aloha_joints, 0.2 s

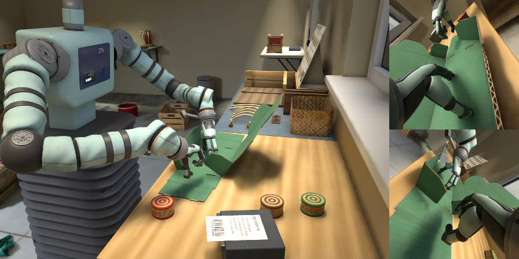R joints 37 56 -43 105 91 -45 -21, 485 -151 845, 21 17 -96, 37 90 24, 22, tips 14 15 91, 14 64 92, 5 36 63. L joints 42 33 -44 99 72 -71 13, 475 46 813, 2 -2 -100, -50 87 -3, 81, tips 13 7 103, 18 -85 105, 3 -86 105. Torso joints 245. Base. Camera 702 -930 1279, -25 90 -35, 96 26 -2
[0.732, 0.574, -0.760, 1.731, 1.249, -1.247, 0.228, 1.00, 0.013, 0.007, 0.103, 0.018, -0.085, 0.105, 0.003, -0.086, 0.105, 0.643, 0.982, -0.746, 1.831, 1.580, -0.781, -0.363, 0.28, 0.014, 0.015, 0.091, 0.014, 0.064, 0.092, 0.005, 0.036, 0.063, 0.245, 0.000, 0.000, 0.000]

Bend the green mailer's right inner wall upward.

[0.729, 0.564, -0.769, 1.704, 1.242, -1.240, 0.214, 0.81, 0.015, 0.003, 0.103, 0.018, -0.085, 0.105, 0.002, -0.085, 0.107, 0.538, 1.080, -0.664, 1.845, 1.791, -0.752, -0.679, 0.28, 0.014, 0.015, 0.091, 0.014, 0.063, 0.092, 0.005, 0.037, 0.063, 0.245, 0.000, 0.000, 0.000]
